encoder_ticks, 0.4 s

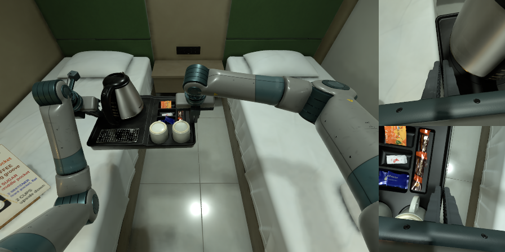R joints 78 21 -84 101 -121 90 79, 659 -39 940, 34 0 -94, 0 -100 0, 7. L joints 32 10 10 110 11 -109 -6, 695 361 949, 55 0 -83, 0 -100 0, 7. Torso joints 743. Base. Head -2 47. Camera 138 -1 1467, 68 -3 -74, -4 -100 0
2932,2289,1088,3201,676,3068,2944,7,2413,2164,2160,3298,2175,803,1980,7,743,0,0,2048,2024,2584

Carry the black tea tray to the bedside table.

2934,2290,1089,3206,676,3072,2946,0,2413,2164,2161,3305,2175,802,1980,0,743,76,0,2048,2024,2584
